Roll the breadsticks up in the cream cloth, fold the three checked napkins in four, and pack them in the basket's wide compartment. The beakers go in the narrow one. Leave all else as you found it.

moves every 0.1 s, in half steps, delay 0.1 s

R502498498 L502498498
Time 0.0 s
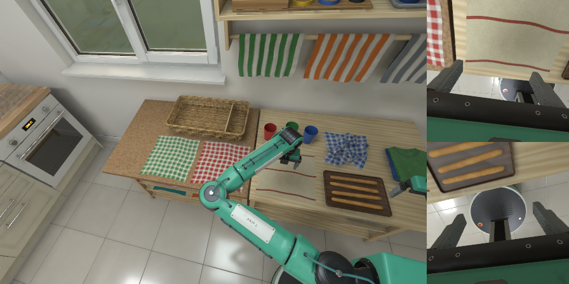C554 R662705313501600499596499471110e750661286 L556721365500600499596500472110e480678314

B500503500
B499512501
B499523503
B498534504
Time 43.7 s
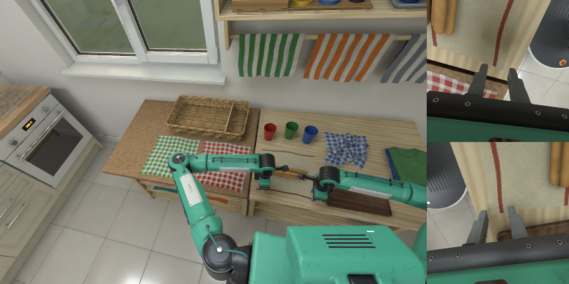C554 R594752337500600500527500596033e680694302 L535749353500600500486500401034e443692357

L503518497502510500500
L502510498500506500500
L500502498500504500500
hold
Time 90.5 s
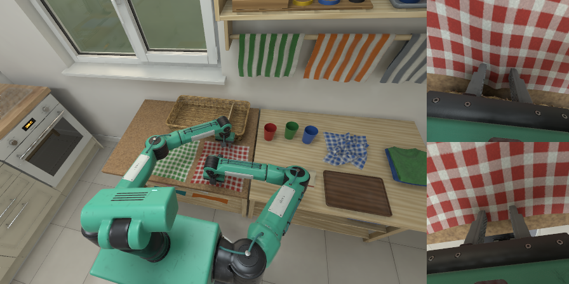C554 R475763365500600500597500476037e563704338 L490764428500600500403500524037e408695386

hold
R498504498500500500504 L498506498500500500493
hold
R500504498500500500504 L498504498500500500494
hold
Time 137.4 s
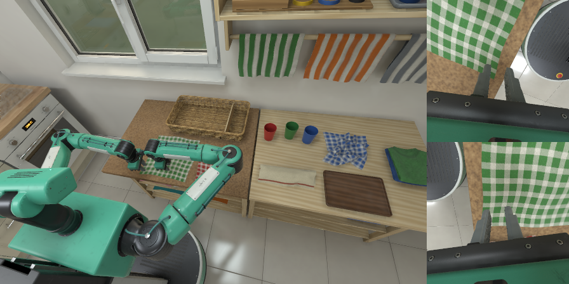C554 R410741387502600508498492600023e496680354 L374743387502600508502508400023e284691406

R505496554500470498500 L518504500498470498500
R503496554500470498505 L518506500498470498505
R503498554500470498500 L518506500498470498500
R502500555500470498503 L518504498498470498503
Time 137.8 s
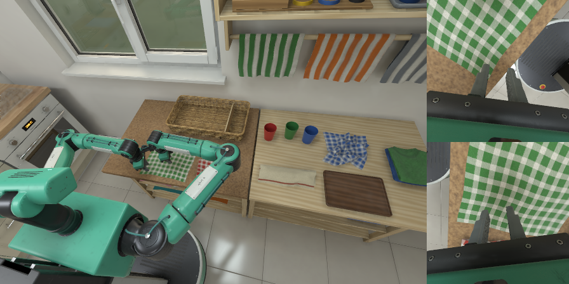C554 R411740399501600506475494597028e494680357 L378744388501600506525506403028e288694406

R502500555500470498500e479498517 L518504498500470498500
R501502553498470498500e474498520 L518506498500470498500
R499502553498470498500e474498520 L518508496498470498500
R499504553500470498505 L516508499498470498505
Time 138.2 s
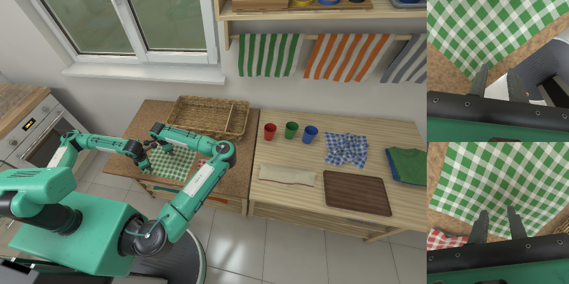C554 R411741411501600504453497588031e488679361 L382746388501600505547504412031e293696407

R499506553500470500500 L516506499498470498500
R499508553500470500503 L518506496498470498503e518506500
R499508553500470498500 L518508496498470500500
R499508553500470498503 L518508496498470500503
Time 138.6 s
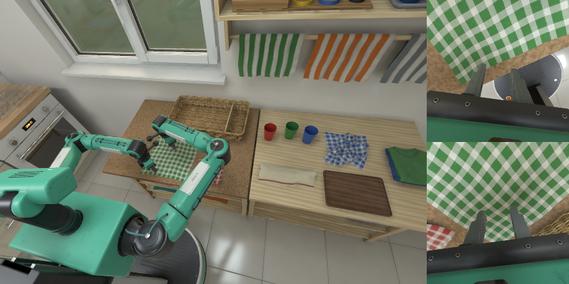C554 R411743424500600503434498575039e482680365 L386748388501600504567502425039e297698407

R499512551500470500500 L517508494498470498500
R499514551500470500500 L516508497498470498500
R498516549500470498500 L515508495498470498500
R500516549500470498504 L515508495498470500504
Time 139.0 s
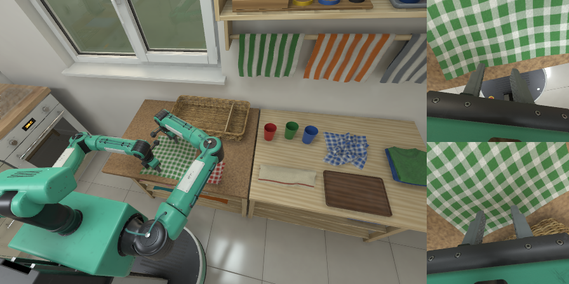C554 R410746436500600502418499557042e474683369 L390750387500600502582501443042e300701406

R501516543500470500500 L513508495498470500500
R502518536498470500500 L513506493500470500500
R502516528498472500500 L511504494500472500500
R502512520500476500500 L507504496498476498500
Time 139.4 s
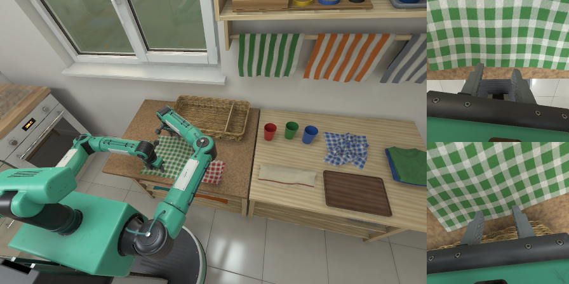C554 R411750446500600500407500537046e467686372 L393752386500600501593501464046e304704406

R503508512502482500500 L505502497498482498500
R503506503502490500500 L503500497500490500500
R502502500500496500503
hold
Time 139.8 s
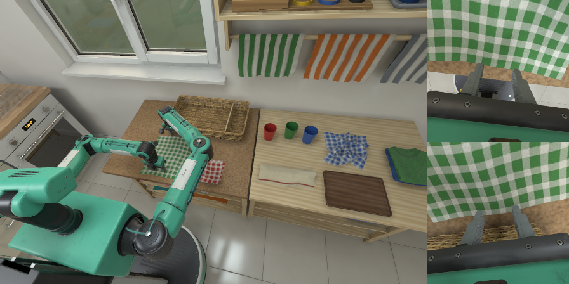C554 R411753448500600500403500525046e465687373 L394752386500600500597500475046e304705406

L500498498500500500500
hold
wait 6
R500502500 L498502498
R500508500e491502504 L498510498500500500503
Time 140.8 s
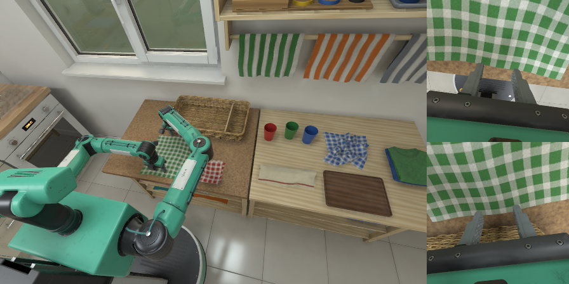C554 R411753448500600500403500525049e465687373 L394752386500600500597500475046e304705406

R498516498e492506502 L498518498
R496522499e490512502 L495524497e495506497
R498524500 L495526497
R498524500 L495526497
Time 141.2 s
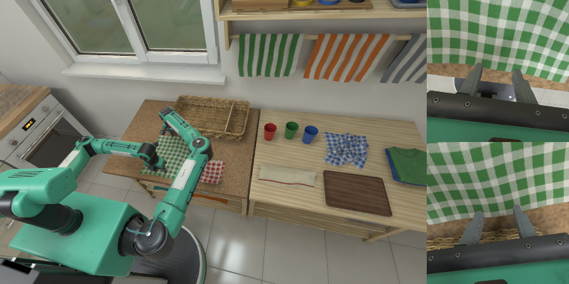C554 R411757449500600499403500525049e464689373 L393757386500600500597500475049e303707405

R498524500 L495526497
R498522500 L498524498
R500518500 L498520498
R500512498 L498514498
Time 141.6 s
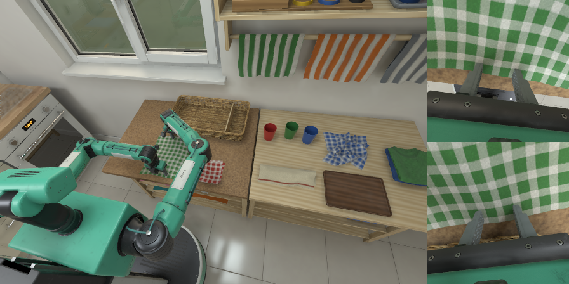C554 R410763449500600499403500525049e462692373 L393763386500600500597500475049e302710404

R500504498
R500504498500500500497
R500504498500500500496
hold
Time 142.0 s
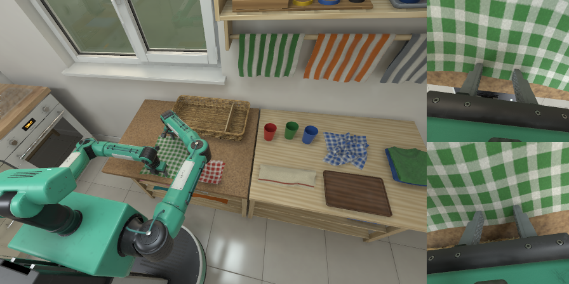C554 R410763449500600500403500525046e462692373 L393764386500600500597500474049e302710404

hold
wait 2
R500504498500500500497 L500502498500500500493
hold
hold
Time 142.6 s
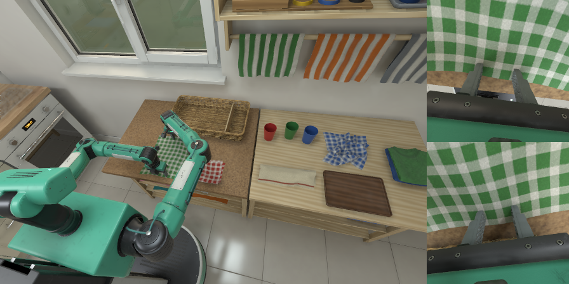C554 R410763449500600500403500525043e462692373 L392764386500600500597500474042e302710404

hold
R502504498500500500493 L502502498500500500495
hold
hold
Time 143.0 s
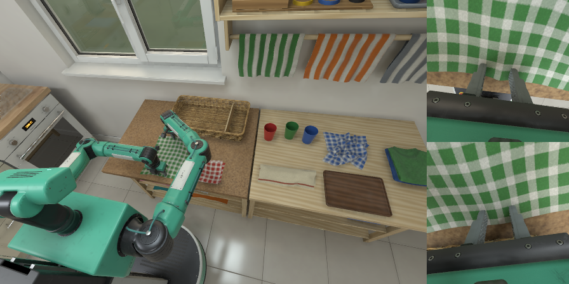C554 R410763449500600500403500525037e462692373 L392764386500600500597501474038e302710404

L500502498
R500504498500500500494 L500502498500498498494
hold
L502502498500500500500
hold
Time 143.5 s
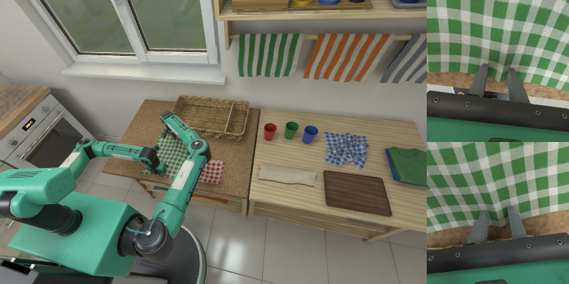C554 R410763449500600500403500525031e462692373 L392764386500600500597500475032e302710404

R502504498498500500495 L502502498500500500494
hold
R502504498500500500500
hold
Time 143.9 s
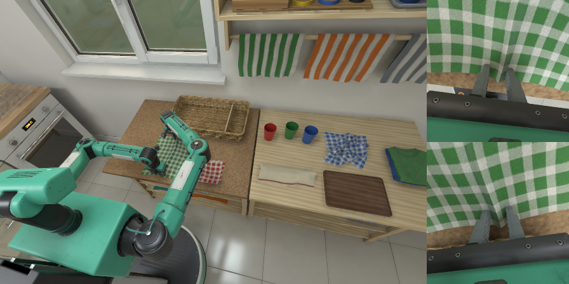C554 R410763450500600500403500525026e462692373 L392764386500600500597500475026e302710404

R502504498500500500494 L500502498498500500494
hold
hold
hold
R500504498500500500494 L500502498500500500495
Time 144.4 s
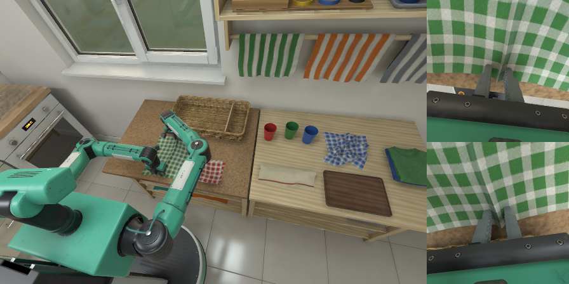C554 R410763450500600500403500525021e462692373 L392764386500600500597500475021e302710404

hold
hold
hold
R500504498500500500495 L502502498500500500494
hold
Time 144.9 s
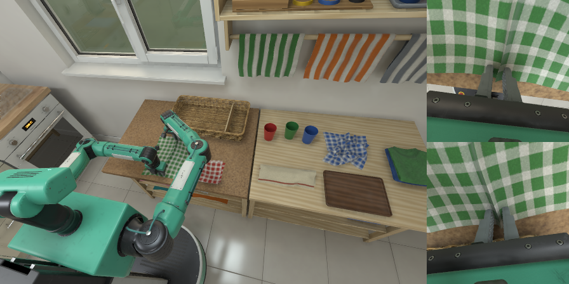C554 R410763450500600500403500525011e462692373 L392764386500600500597500475010e302710404

hold
hold
R501504496500500500496 L500502498500500500497
hold
R500504498500500500504
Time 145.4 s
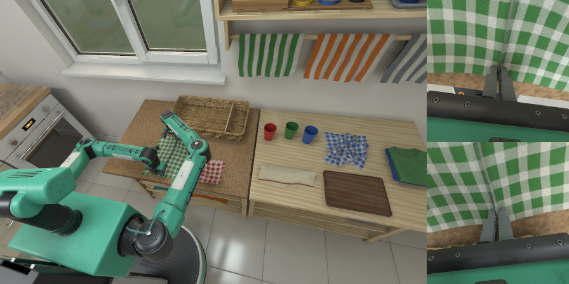C554 R410763450500600500403500525004e462692373 L393764386500600500597500475005e302710404

hold
R502504498498500500497 L500502498500500500497
hold
hold
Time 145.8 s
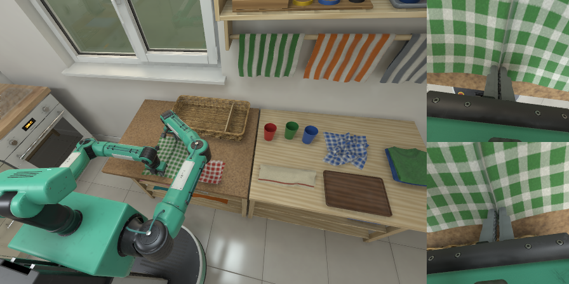C554 R410763450500600500403500525002e462692373 L393764386500600500597500475002e302711404

hold
hold
R501504496500500500504 L498502498500500500504
hold
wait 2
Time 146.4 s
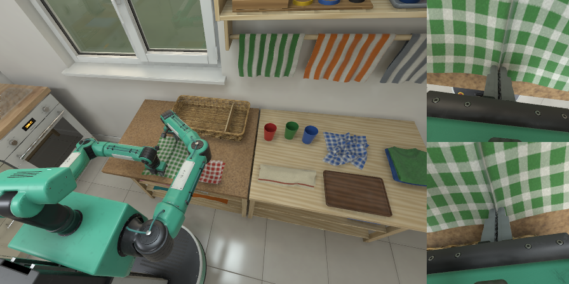C554 R410763450500600500403500525002e462692373 L393764386500600500597500475002e302711404

hold
R502500498 L500498498
R502496498 L497494497
R500488498 L497486495
R499478496 L499478494
R497468497 L497470495
